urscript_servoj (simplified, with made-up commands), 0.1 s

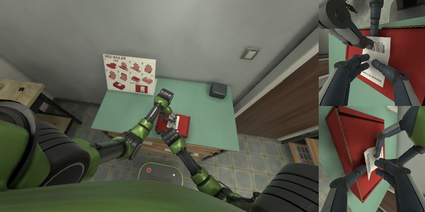R joints -46 -14 107 -8 -87 51, 410 -24 103, 77 -7 -64, 64 -6 77, 18, tips 0 -20 146, 12 14 146, -12 15 146. L joints -22 14 77 -2 -104 -77, 467 -19 86, -24 -55 -80, 0 83 -56, 4, tips 0 8 143, 12 -13 146, -12 -13 147. Torso joints 796. Base. Camera 96 11 935, 49 8 -87, 17 -99 0
right: servoj([-0.7990, -0.2402, 1.8760, -0.1403, -1.5242, 0.8899])
right: rq_move(219)
right: set_thumb([0.000, -0.020, 0.146])
right: set_index([0.012, 0.014, 0.146])
right: set_middle([-0.012, 0.015, 0.146])
left: servoj([-0.3814, 0.2527, 1.3426, -0.0380, -1.8086, -1.3377])
left: rq_move(247)
left: set_thumb([0.000, 0.008, 0.143])
left: set_index([0.012, -0.013, 0.146])
left: set_middle([-0.012, -0.013, 0.147])
set_torso([0.796])
set_base([0.000, 0.000, 0.0000])

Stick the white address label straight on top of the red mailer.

right: servoj([-0.8157, -0.2513, 1.8989, -0.1385, -1.5410, 0.9036])
right: rq_move(220)
right: set_thumb([0.000, -0.018, 0.145])
left: servoj([-0.3842, 0.2562, 1.3166, -0.0393, -1.7870, -1.3327])
left: rq_move(195)
left: set_thumb([0.000, 0.034, 0.151])
left: set_index([0.012, -0.014, 0.147])
